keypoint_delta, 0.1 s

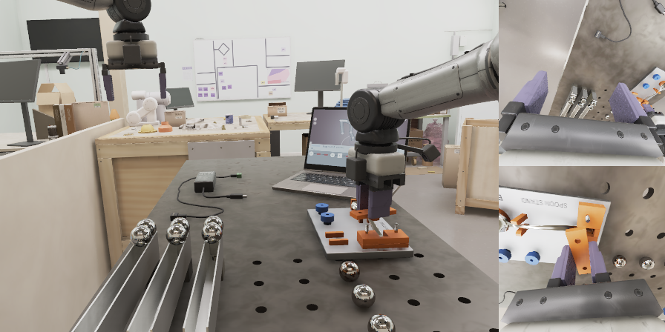R 211 230 647, 0 100 0, 30 0 -95, 23. L -234 20 808, 0 100 0, 97 0 24, 94. Base. Camera 1262, -1 22 98, 100 4 0

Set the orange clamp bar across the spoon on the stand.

R510503498512500493491500506 L500500500 B500500500
